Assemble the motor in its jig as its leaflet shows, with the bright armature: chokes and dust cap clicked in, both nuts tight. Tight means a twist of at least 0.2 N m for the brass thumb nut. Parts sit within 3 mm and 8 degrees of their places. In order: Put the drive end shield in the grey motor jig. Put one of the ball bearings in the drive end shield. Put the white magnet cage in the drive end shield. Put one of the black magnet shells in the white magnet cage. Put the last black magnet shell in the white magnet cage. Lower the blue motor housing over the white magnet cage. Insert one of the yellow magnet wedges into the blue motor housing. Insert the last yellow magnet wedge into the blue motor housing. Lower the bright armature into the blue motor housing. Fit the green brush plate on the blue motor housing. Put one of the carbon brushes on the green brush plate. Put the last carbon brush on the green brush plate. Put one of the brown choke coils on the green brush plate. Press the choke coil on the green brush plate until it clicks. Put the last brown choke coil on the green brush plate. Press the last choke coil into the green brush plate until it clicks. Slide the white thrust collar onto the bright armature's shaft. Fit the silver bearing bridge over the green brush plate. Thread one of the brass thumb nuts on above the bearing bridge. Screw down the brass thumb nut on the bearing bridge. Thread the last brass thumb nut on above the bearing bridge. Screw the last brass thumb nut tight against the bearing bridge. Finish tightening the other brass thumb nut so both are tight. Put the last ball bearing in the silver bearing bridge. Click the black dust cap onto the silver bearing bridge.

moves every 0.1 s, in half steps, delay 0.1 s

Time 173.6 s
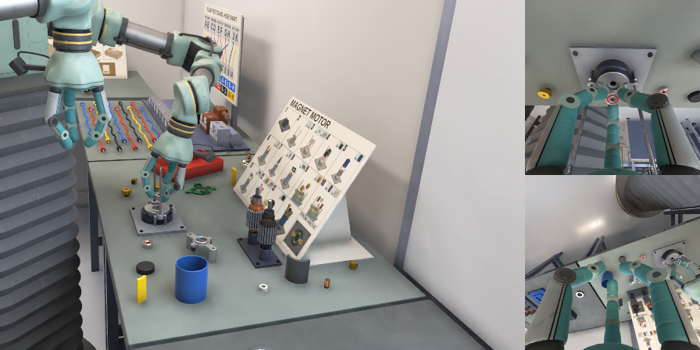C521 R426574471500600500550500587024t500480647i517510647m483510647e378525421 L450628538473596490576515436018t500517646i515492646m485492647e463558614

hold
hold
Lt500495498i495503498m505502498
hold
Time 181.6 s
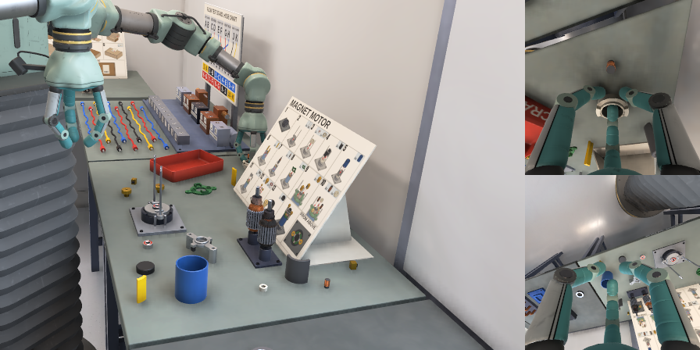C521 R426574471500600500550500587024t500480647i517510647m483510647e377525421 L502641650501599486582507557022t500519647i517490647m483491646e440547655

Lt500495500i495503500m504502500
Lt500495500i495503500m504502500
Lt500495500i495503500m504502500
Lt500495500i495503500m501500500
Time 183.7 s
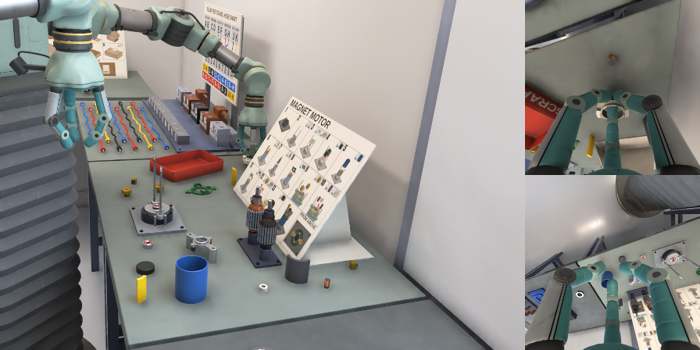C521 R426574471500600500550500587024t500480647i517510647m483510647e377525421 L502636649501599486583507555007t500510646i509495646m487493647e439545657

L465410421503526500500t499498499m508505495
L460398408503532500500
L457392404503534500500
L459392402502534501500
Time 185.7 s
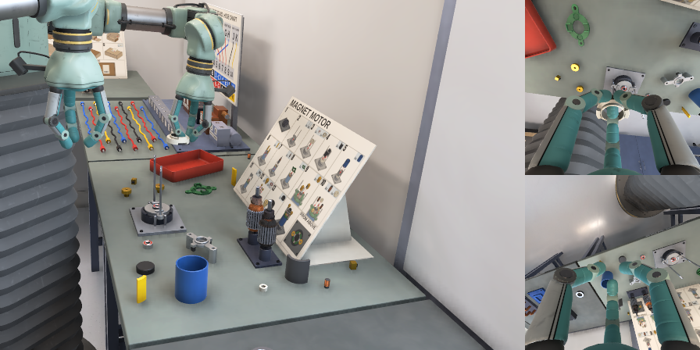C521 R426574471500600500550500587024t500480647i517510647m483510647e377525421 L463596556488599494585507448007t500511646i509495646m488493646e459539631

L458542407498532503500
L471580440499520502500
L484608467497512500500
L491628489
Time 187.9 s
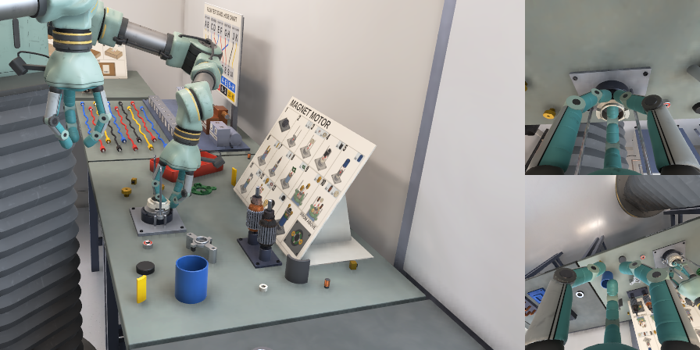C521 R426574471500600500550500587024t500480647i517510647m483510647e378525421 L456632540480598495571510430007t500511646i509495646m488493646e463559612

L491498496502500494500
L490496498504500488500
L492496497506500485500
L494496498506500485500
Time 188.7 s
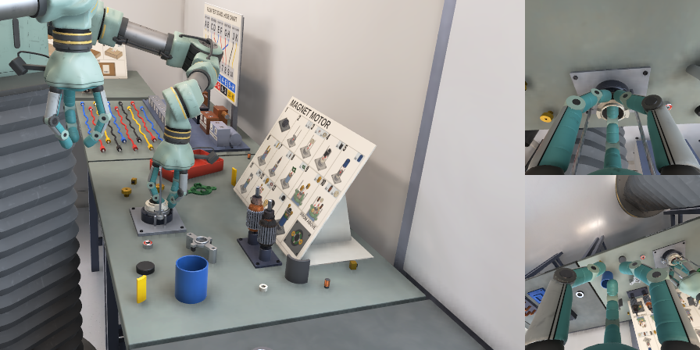C521 R426574471500600500550500587024t500480647i517510647m483510647e378525421 L455632540491600498572505431007t500511646i509495646m488493646e464558610

Lt499499499i496499498m507504496
hold
hold
L497498500
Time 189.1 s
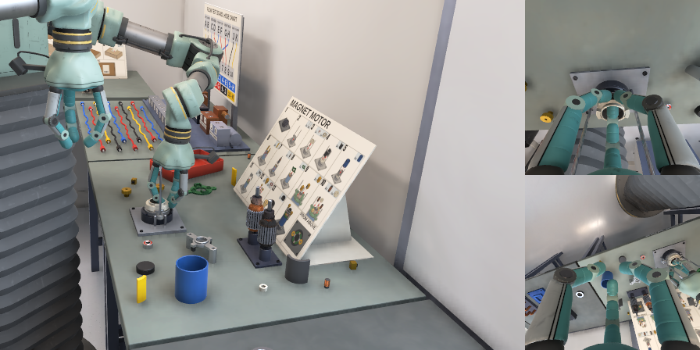C521 R426574471500600500550500587024t500480647i517510647m483510647e377525421 L456632540491600498572505431008t500511646i509495646m488493646e464558610

hold
Lt499498499
hold
L498498503m508505496
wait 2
L497498500
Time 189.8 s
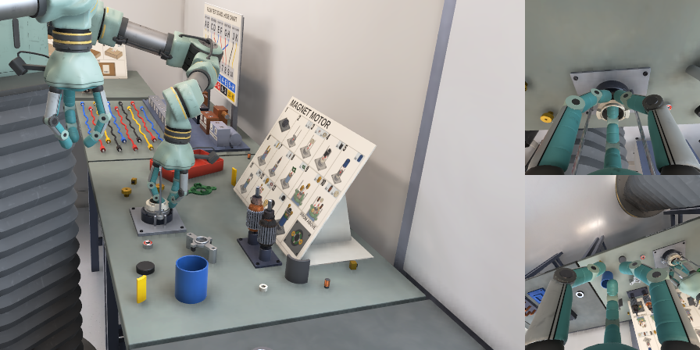C521 R426574471500600500550500587024t500480647i517510647m483510647e377525421 L456632540491600498572505431008t500511645i509495646m488493646e464558610

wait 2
Li498500499m504502498
Lt500501500i499500500m501500500
Lt500502500i501499500m499499500
Lt500503500i503498500m497499500
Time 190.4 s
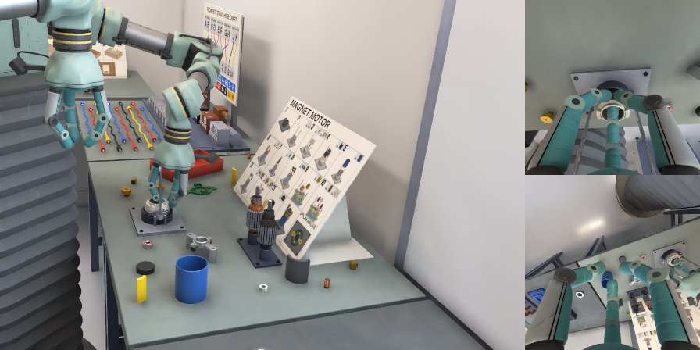C521 R426574471500600500550500587024t500480647i517510647m483510647e378525421 L456632540491600498572505431009t500512646i509495646m487493646e464558610

Lt500504500i504497500m496498500
Lt500506500i507495500m494497500
Lt500506501i506496501m493495501
Lm493495502
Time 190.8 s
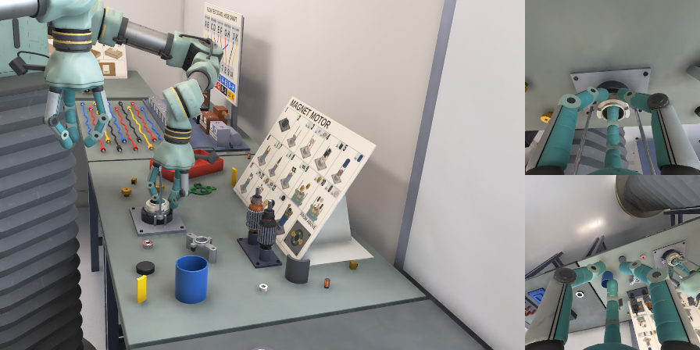C521 R426574471500600500550500587024t500480647i517510647m483510647e378525421 L456632540491600498572505431019t500517646i514491646m484492645e464558610

Lm493495503
Li501499500m494496502
L497492500t500501500m495496502
L497478500i501500500
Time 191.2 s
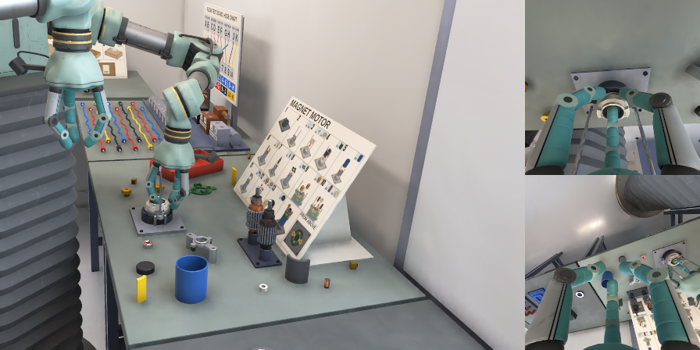C521 R426574471500600500550500587024t500480647i517510647m483510647e378525421 L456631540490600498572505431028t500520646i517489646m479488646e464558610

L502452504500502500500
L508418513501504498500m503502500
L518396527500508497500t500499500i499500500m506504499
L529386545501514496500t500499500m502502499
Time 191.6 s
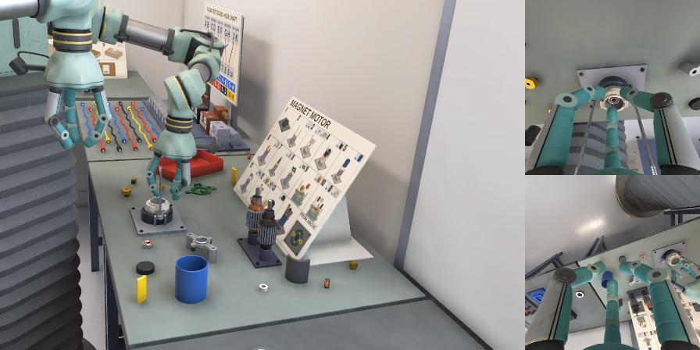C521 R426574471500600500550500587024t500480647i517510647m483510647e378525421 L456623541491600498571505430029t500521646i518490646m478487647e465555611

L542388562501520496500t500496499i495503498m505503497
L552394576502524494500t500500501i500501500m502502500
L559408586500526493500t500498499i497502499m504503499
L565426595500530493500t500501500i502499501m500500501
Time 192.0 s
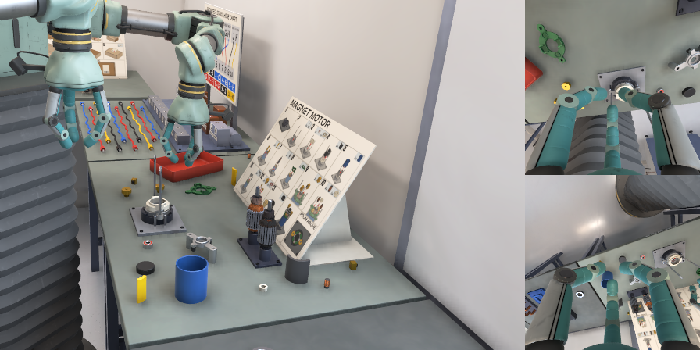C521 R426574471500600500550500587024t500480647i517510647m483510647e377525421 L464606551494600499563503423022t500519647i516491646m482490646e464542620

L571448604501532491500t500501500
L577470610503534492500
L580484612504534491500
L582492614504534491500
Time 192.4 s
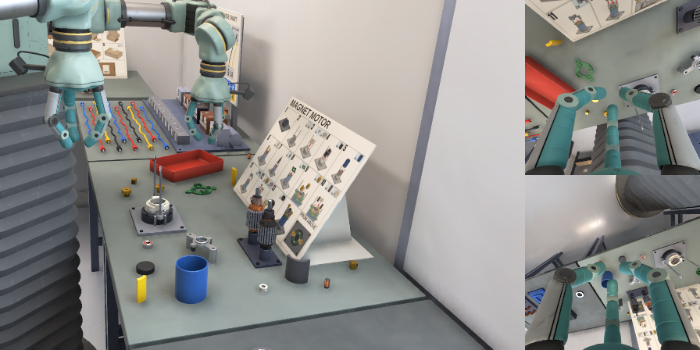C521 R426574471500600500550500587024t500480647i517510647m483510647e377525421 L476598568498600500549501413023t500520646i517491646m483490646e458535634

L580496615504536491500
L579496614504536491500
L579498614507536490500
L580496612507536490500
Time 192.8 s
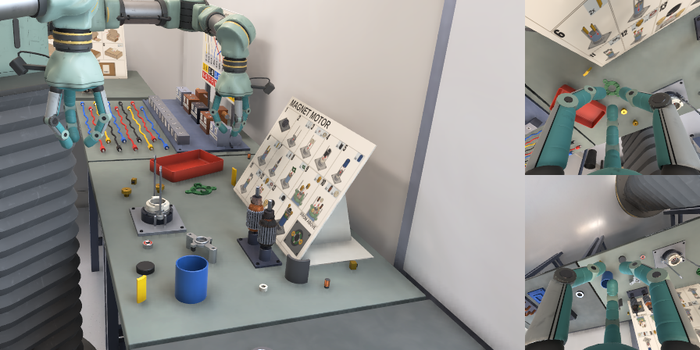C521 R426574471500600500550500587024t500480647i517510647m483510647e377525421 L490598586503600501530501405024t500520646i517490646m483490646e451533644

L582498614507536490500
L580496615507536490500
L579496614507536490500
L579496614507536490500
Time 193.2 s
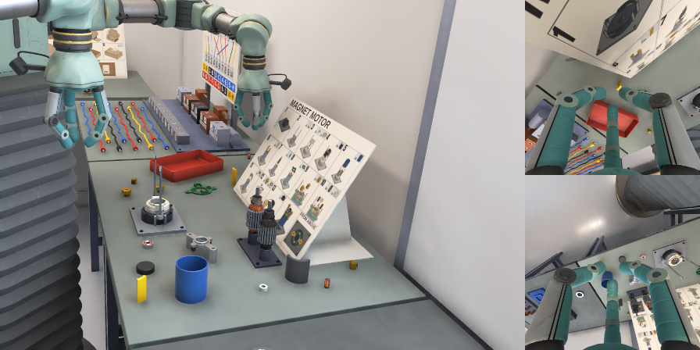C521 R426574471500600500550500587024t500480647i517510647m483510647e377525421 L506598607509600504508503400024t500520646i517490646m483490646e446533650

L573500608507534493500
L564508594507530493500
L549530569506524495500
L533560540
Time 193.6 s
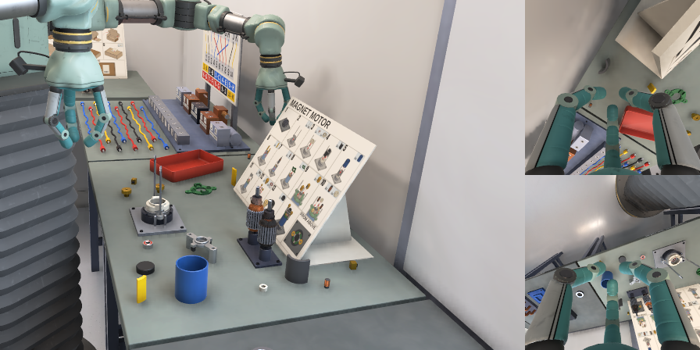C521 R426574471500600500550500587024t500480647i517510647m483510647e377525421 L517599622512599505493506400024t500520646i517490646m483490646e446533651

L522588518502508497500e522524476
L515608503e527530468
L512602496
L510582497501500498500
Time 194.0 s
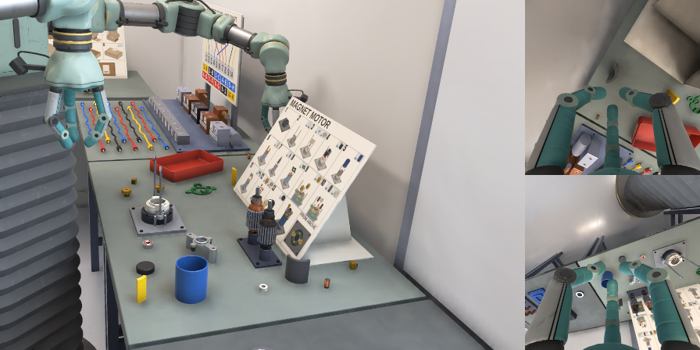C521 R426574471500600500550500587024t500480647i517510647m483510647e377525421 L521613625514599506488507401024t500520646i517490646m482490646e448537648

L507552497
L503526500
hold
hold
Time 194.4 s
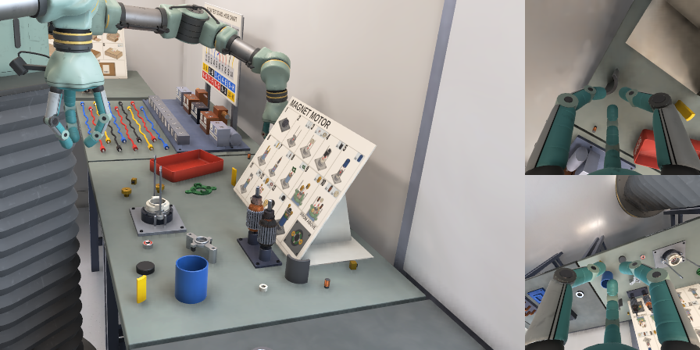C521 R426574471500600500550500587024t500480647i517510647m483510647e377525421 L523623625514599506488508401024t500520646i517490646m482490646e451541644

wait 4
L497494498
hold
hold
hold
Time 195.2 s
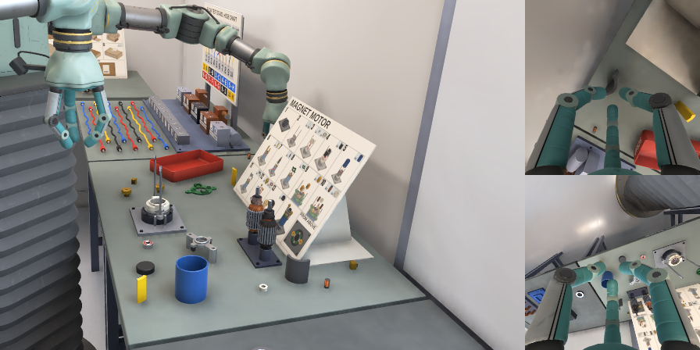C521 R426574471500600500550500587024t500480647i517510647m483510647e377525421 L523623625514599506488508401024t500520646i517490646m482490646e451541644

L497508498500494500500
L498520496500488500500
L498538496
L498546496
L497542498
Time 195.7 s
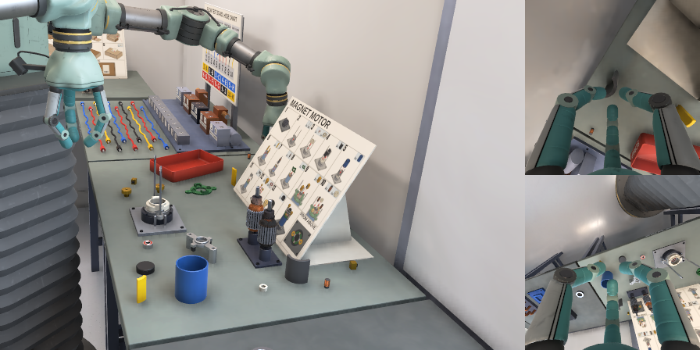C521 R426574471500600500550500587024t500480647i517510647m483510647e377525421 L523626625514599507492508401024t500520646i517490646m482490646e452542643

L496532499
L496518499
hold
hold
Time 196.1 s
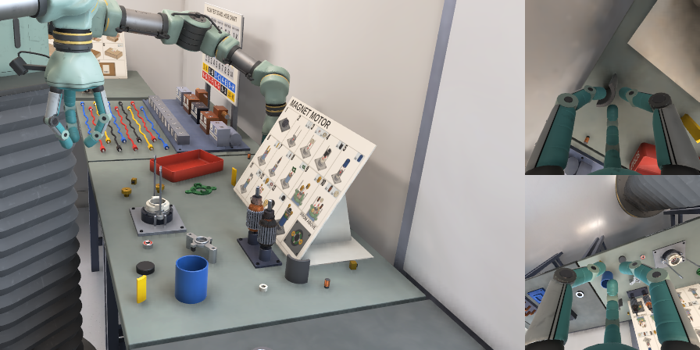C521 R426574471500600500550500587024t500480647i517510647m483510647e377525421 L523632625514599507493508401024t500520646i517490646m482490646e453545641

Lt500496500i497502500m503502500
Li496502500m504502500
Lt500495500i496502500m504502500
Lt500496500i496502500m504502500
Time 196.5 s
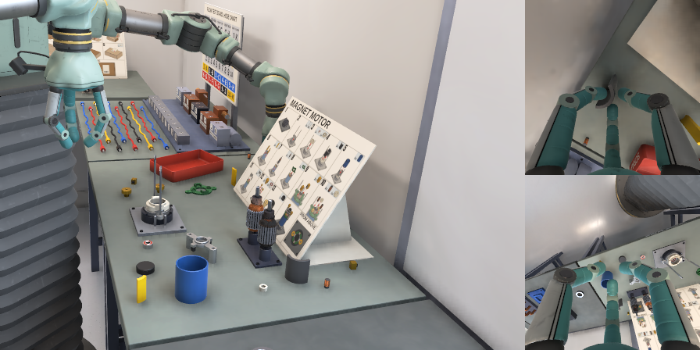C521 R426574471500600500550500587024t500480647i517510647m483510647e377525421 L523633625514599507493508401019t500517646i515492646m484491647e453545641

Lt500496500i496502500m504503500
Lt500496500i496502500m504503500
Lt500495500i496502500m504503500
Lt500501500i499500500m505502500
